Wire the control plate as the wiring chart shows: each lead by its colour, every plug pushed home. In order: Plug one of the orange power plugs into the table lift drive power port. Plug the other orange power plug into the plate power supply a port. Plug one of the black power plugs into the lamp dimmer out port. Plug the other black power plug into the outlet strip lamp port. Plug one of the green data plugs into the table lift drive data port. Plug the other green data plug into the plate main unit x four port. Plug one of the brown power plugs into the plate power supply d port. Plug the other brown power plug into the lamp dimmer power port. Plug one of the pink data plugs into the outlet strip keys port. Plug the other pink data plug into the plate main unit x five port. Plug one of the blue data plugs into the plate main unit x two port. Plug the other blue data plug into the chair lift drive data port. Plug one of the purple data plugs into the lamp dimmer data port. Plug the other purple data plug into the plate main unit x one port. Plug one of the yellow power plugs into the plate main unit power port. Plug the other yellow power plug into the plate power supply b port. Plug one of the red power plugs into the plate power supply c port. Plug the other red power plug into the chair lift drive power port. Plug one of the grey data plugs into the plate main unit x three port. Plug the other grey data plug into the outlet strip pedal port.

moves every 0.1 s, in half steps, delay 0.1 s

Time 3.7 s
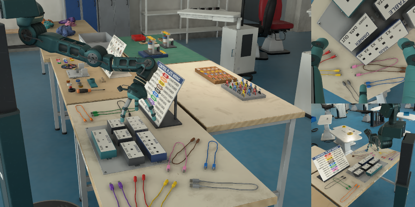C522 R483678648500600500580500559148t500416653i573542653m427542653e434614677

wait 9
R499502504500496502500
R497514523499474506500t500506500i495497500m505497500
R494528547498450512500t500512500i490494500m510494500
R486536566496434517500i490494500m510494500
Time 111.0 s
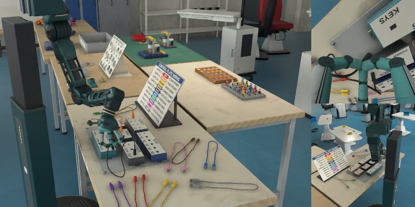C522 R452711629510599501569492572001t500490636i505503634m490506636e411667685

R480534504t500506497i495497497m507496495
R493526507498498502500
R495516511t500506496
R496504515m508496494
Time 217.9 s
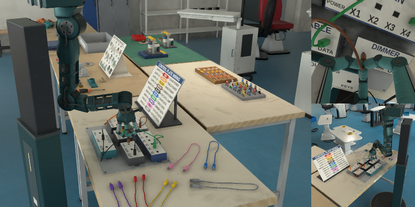C522 R470711657506600505517504401001t500491637i509505637m495503635e405658647

R500506500
R500508500
R500510502497500504500t500512491i486492488m511494490
R500510502493500507500t500513490i484491487m512493489
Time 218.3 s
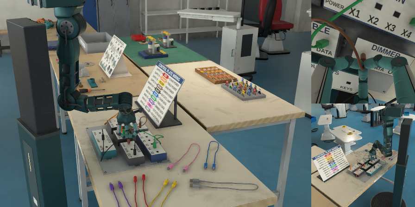C522 R470712657506600505517504401001t500491637i509505637m495503635e405658647

R500512502493500509500t500514489i483490485m514492487
R498514502493500511500i482490484
R498514502
hold
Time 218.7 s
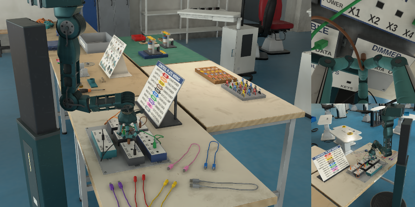C522 R471713658501600501517501401001t500491637i509505637m495503635e408658647

R496512499
hold
Rt500516487i481489482m516491485
R496512499t500517486i479488480m517490483
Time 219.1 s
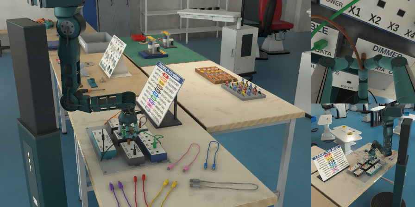C522 R470714658500600500517500401001t500491637i509505637m495503635e408658647

R494516499501500504500m518490483
R492518499
R492520499499500506500
R490522499
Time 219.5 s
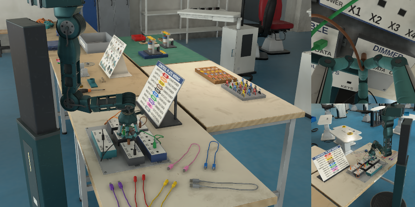C522 R470714658499600501517501401001t500491637i509505637m495503635e408658647

R490526499499500506500
R488528500
hold
hold
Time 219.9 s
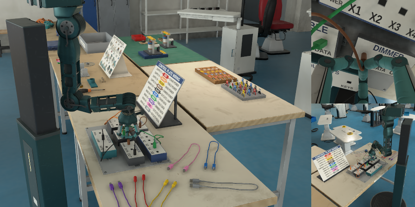C522 R470714658499600501517501401001t500491636i510506636m494503634e408658647

R494514501499500504500t500515489i481489484m515491486
R498502500500500500500t500504494i492495492m505497494
R500500500t500492499i504503499m492505501
Rt500487500i509505500m487508502
R500496500t500486501i511506501m485509503
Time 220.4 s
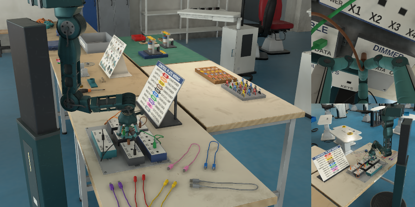C522 R470714658499600501517501401002t500490635i510505635m494503633e408658647

R500490500t500492501i508505502m491505502
R500470500t500498500i503502501
R502450504500496498500
R516442516496480484500t500501500
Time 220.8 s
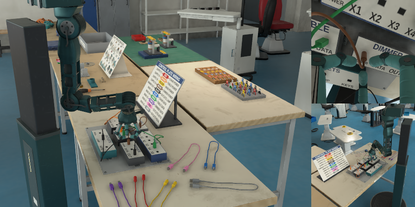C522 R470712658499600501517501401028t500477636i519511636m481511636e408658647

R530446530494462469500
R542450543493450459500
R547454551492442457500
R553458556490440455500
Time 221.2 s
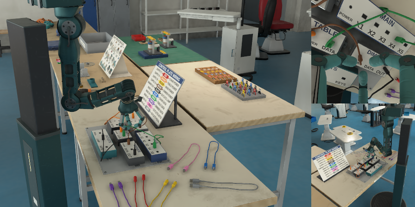C522 R476700663518598499539492408028t500478636i519511636m481511636e409658646

R556462557490438455500
R556464557491438457500
R554466560491438459500
R554466562489436459500
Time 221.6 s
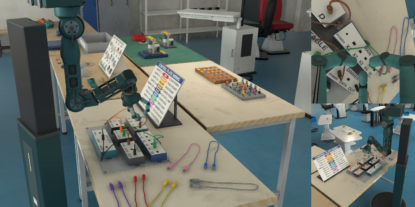C522 R488691675547588508569469434028t500478636i519511636m481511636e413658646

R556466561487436459500
R556468563487436461500
R557468565487436461500
R557466565485436460500
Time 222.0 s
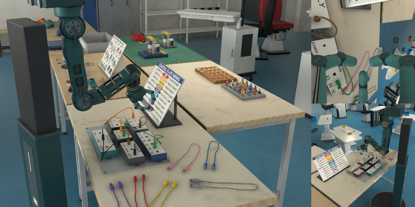C522 R500684689563573526577443473028t500478636i519511636m481511636e421658648

R557464565485438460500
R555464566485438460500
R555462568485436460500
R555462566483436460500
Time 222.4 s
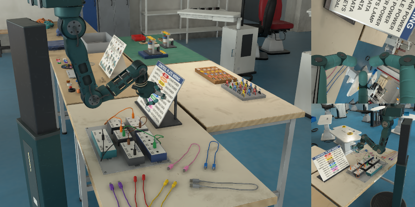C522 R512676704565558549560421513028t500478636i519511636m481511636e431657653

R553460566481438460500
R550460564481440462500
R546462559483446464500
R527476535489466477500
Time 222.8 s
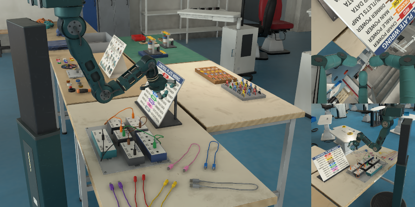C522 R523667718553549570523413544028t500478636i519511636m481511636e443652660

R507492511
hold
hold
hold
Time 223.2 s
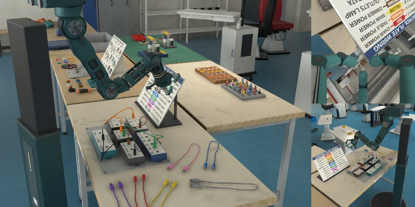C522 R527664723547547575507414550028t500478636i519511636m481511636e447650662

B500500499
B496500495
B490500485
B481500474
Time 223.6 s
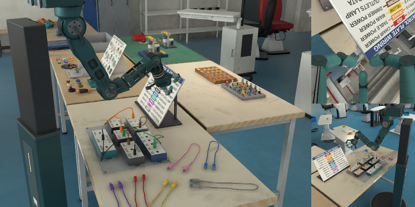C522 R527665722547547575507414550028t500478636i519511636m481511636e447650662

R495496495 B474501463
R495496493 B467501454
B461502446
R500498498 B455502438
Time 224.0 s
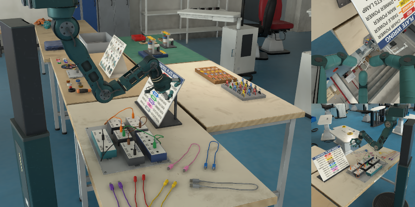C522 R527665703554547569513414549028t500478636i519511636m481511636e441650651

B450503430
B447504425
R496498499 B444504421
B442504420
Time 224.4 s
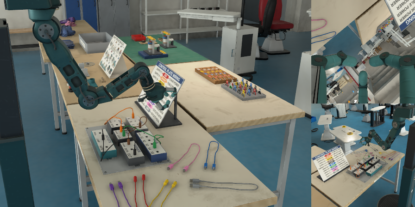C522 R521665665567547557522414545028t500478636i519511636m481511636e427650631

B441504419
R498500502 B442505418
B444505420
B446504425
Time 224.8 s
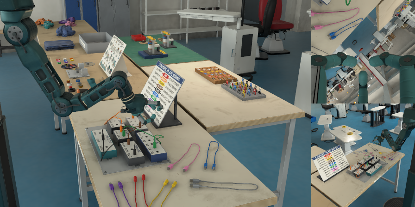C522 R503664622579547540532414539028t500478636i519511636m481511636e404650612

B449504432
B453503436
B459503443
B465502452
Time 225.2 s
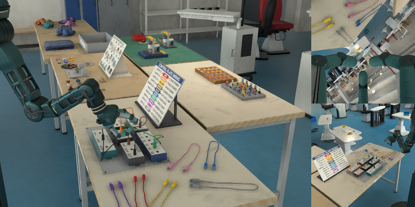C522 R480664589585547522539414531028t500478636i519511636m481511636e381650600

R504502503 B472502461
B479501472
B486501482
B494501491
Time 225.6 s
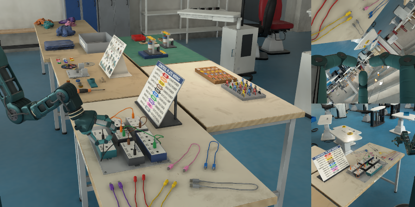C522 R463664573588547512543413526028t500478636i519511636m481511636e366650595

R504502501 B503501498
B513501502
B522501505
B531501506
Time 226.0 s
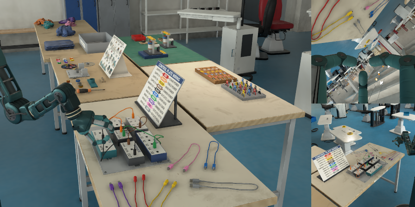C522 R463664573588547512543413526028t500478636i519511636m481511636e367650595

B540501508
B548501511
B554501515
R504502501 B560501518
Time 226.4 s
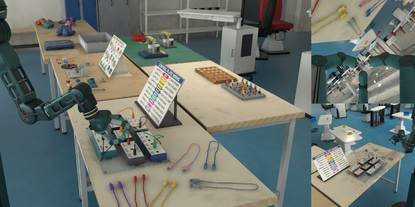C522 R481664576587547515542414528028t500478636i519511636m481511636e383650594

B565501520
B568501522
B570501524
B572501525
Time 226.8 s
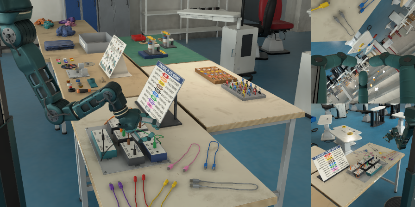C522 R509664581586547520540414530028t500478636i519511636m481511636e410650594

B572501525
B570501525
B567501525
B563501523
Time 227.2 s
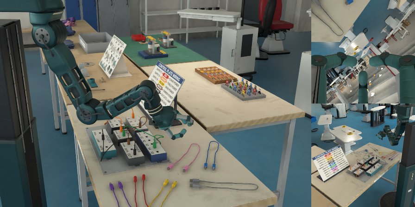C522 R541665590584547527538414533028t500478636i519511636m481511636e441650595

B558501521
B552501519
B545501517
B536500514
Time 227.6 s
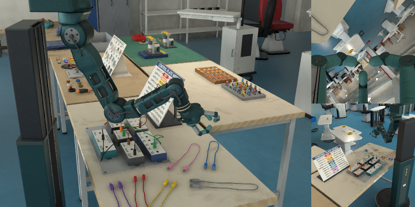C522 R567665600582547532536414536028t500478636i519511636m481511636e467650598

B528500510
B518500507
R494496499 B509500505
hold
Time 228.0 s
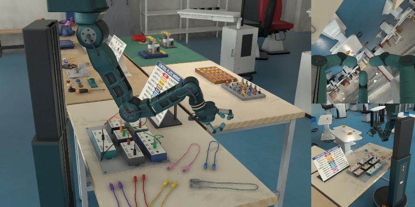C522 R580665605581547535535414537028t500478636i519511636m481511636e480650601

hold
hold
hold
hold
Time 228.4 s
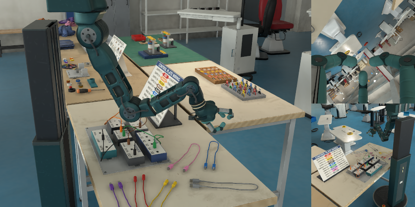C522 R579664606581547535534414537028t500478636i519511636m481511636e480650601

hold
hold
hold
R487522506485476506500
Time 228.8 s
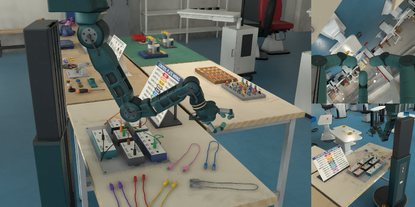C522 R580665606581547535534414537028t500478636i519511636m481511636e480650601

R477548513471450512500
R472562518464436515500
R470564518462432517500
R466564518460430517500
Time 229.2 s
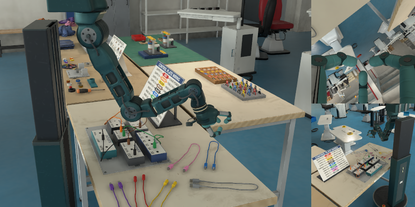C522 R576673609565559547525424559028t500478636i519511636m481511636e482650601

R464562519462430517500
R462562519462430517500
R464558517462430517500
R464558517462430517500
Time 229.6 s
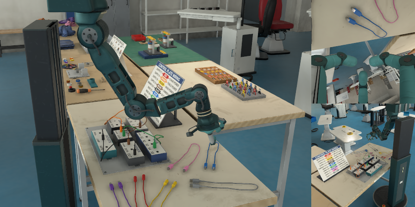C522 R567687612531579553496446584028t500478636i519511636m481511636e485648602

R464558517464430519500
R464556515464430519500
R464554515464428519500
R462556515464428519500
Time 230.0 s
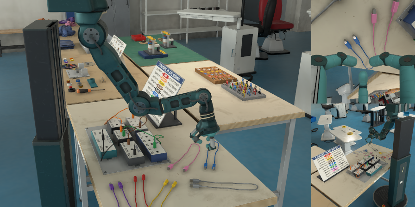C522 R559699615495593536458466584028t500478636i519511636m481511636e488646607

R462554515464430519500
R462554515464430517500
R463552513466428516500
R463552511466428518500
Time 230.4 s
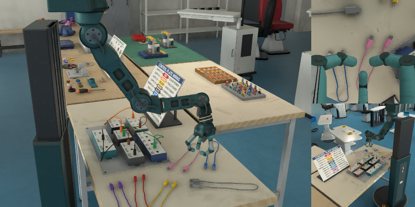C522 R550711617472596501423477560028t500478636i519511636m481511636e488646614

R463552511466430518500
R465548510468434518500
R469542510472440516500
R483526506483462508500
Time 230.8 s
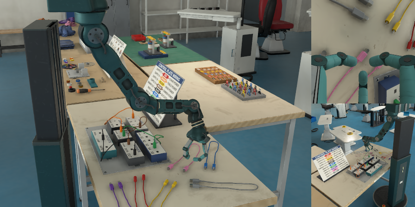C522 R542721618469587463405475520028t500478636i519511636m481511636e485647621

hold
hold
hold
R502516498502500500500
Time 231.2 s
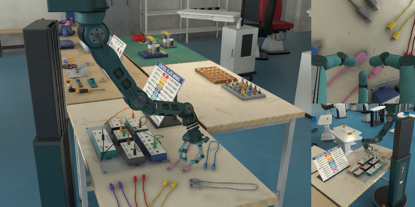C522 R540725619473583451404472506028t500478636i519511636m481511636e483647623

R502530498
R502530500502500500500
R500522502
R500518500
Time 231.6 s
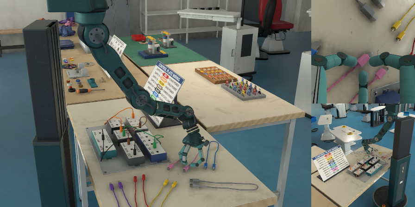C522 R540729618473583451404472506028t500478636i519511636m481511636e486646624

R500516500t500502500i498499500m502499500
R500510500t500505500i496498500m504498500
R498508500
Rt500504501i496498500m504498501
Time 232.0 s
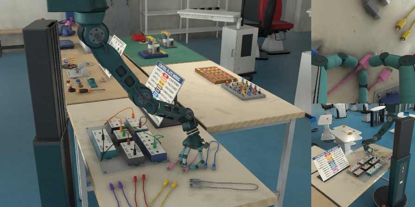C522 R541732619473584452404473506024t500480636i518510636m482510636e488644625

Rt500503501i496498500m504498501
Rt500503500i496498500
Rt500504500i496497500m504498500
Rt500504500i499500500m504498500
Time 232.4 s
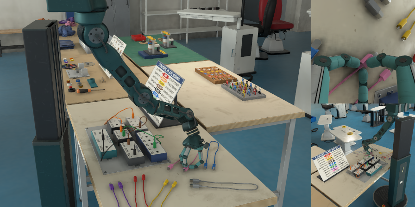C522 R541732619473584453404472505015t500485637i514508637m486508637e488644625

Rt500504500m504498500
Rt500500499m501500500
Rt500502498i495497498m504498497
Rt500503497i494497497m504498496
hold
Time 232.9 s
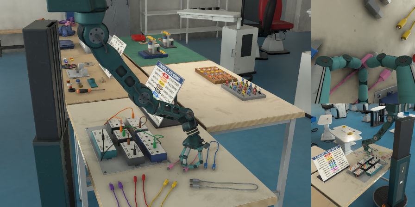C522 R541732619473584452404472506011t500487636i514508636m489507637e488644625

Rm504498497
R498508496i497498499
Ri498499500
R498510496
R498512496
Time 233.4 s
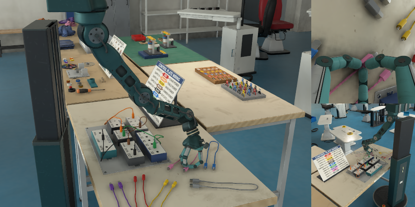C522 R541732619473584452404472505010t500488636i512507634m489506635e488644625

R498514496
hold
hold
hold
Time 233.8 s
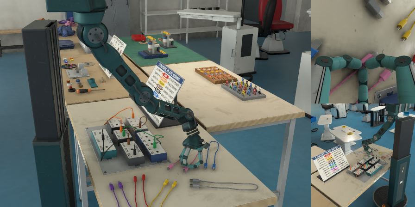C522 R541732619473584452404472505010t500488636i512507634m489506635e489643626

R498512496
R498506496
R498498496
R498484496t500502499i497498500
R498470496
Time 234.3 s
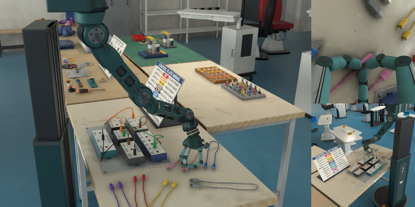C522 R541732619473584452404472505009t500488635i512507635m489506635e488644625

R496460499t500502499i497498499m504498498
R496458501
R498474500t500503499i497498499m504498498
R502492500t500504498i497498498m505497497
